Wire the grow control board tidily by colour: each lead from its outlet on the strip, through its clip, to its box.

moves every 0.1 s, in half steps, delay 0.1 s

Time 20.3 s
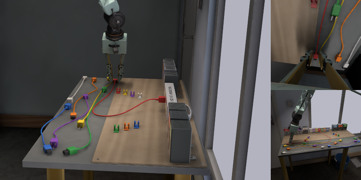C516 R478624754501594534400500503028e431454666

hold
R500500500503500500472
hold
R500500500500500500500
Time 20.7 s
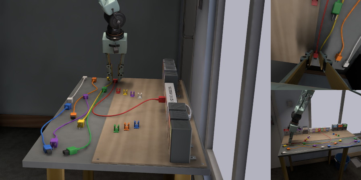C516 R478624755501594534400500502028e431454666

hold
hold
hold
hold
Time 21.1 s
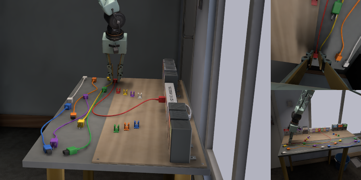C516 R478624755501594534400500502021e431454666

hold
R500474500
R503450500500504500500
R513438500500516500500
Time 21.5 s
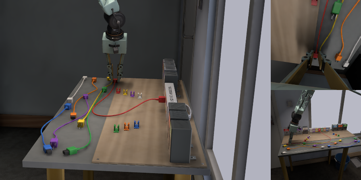C516 R478623755501594534400500502021e431453666

R523448503500530500500
R530462504499536502500
R530466504498538499500
R530472504498538499500
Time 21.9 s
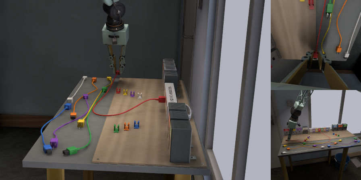C516 R482612755506594534402499520021e428445663

R530474504500540497500
R532472502500538497500
R532472502500538497500
R532474502498540499500
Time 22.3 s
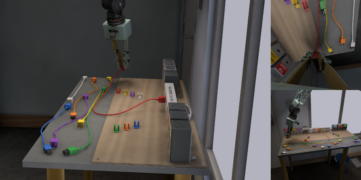C516 R488606756515594531411499546021e426443663

R533478503498540499500
R534484509498540499500
R533492510501540498500
R533496513501538498500
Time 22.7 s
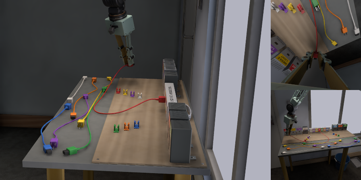C516 R495602757522594525427500568021e424443665

R536502516500538497500
R536508516500538497500
R536508519500540497500
R538506517501540496500
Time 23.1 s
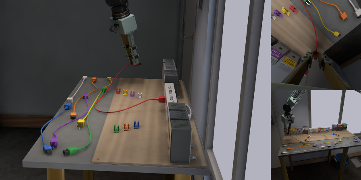C516 R502602760528594517448500586021e424450668

R538508517500538497500
R536510516501538498500
R536508519502538497500
R536510519501538496500
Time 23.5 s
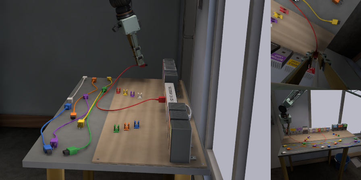C516 R509603763532594508474500597021e426461673

R539510518500536497500
R548526513500530497500
R557540509501522498500
R555544505502510497500
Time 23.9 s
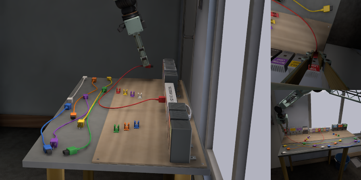C516 R517605766533594499500501600021e429477678

R543536501
R524520499
hold
R500498503
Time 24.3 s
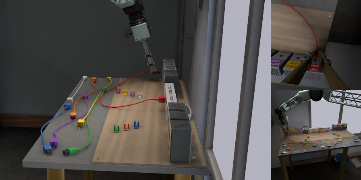C516 R526613766533594498505500600021e434491678

hold
hold
hold
hold
